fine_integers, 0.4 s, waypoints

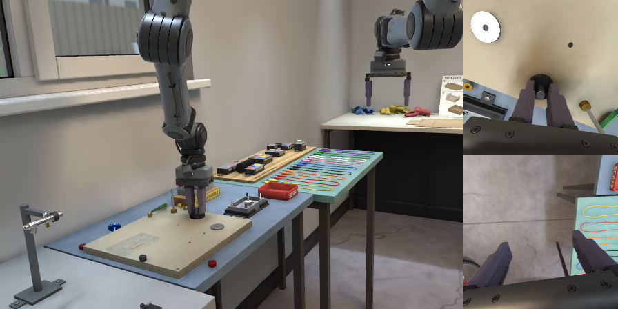R 508 -95 1099, 0 0 -100, 0 100 0, 94. L 162 379 843, 0 0 -100, -13 99 1, 22. Base. Camera -828 -188 1239, 89 40 -21, 40 -91 -6
50756,-9544,109942,-3,-31415,1,9400,16218,37944,84278,1978,-31310,-77,2208,0,0,0

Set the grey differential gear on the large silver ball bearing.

50762,-9537,109949,-2,-31416,0,9400,16206,37933,84282,1976,-31299,-68,8,-2,-6,2
